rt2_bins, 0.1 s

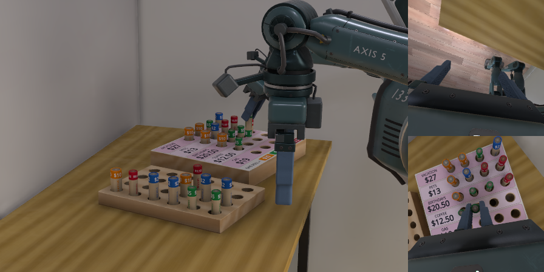R 427 -433 128, 42 -25 -87, -51 -86 0, 17. L 328 432 264, 0 0 -100, 0 -100 0, 110. Base. Camera 328 1312 583, 12 -95 -28, -99 -13 0

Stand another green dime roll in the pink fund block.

0 128 128 125 128 128 128 255 128 128 128 128 128 128 0 128 128 128
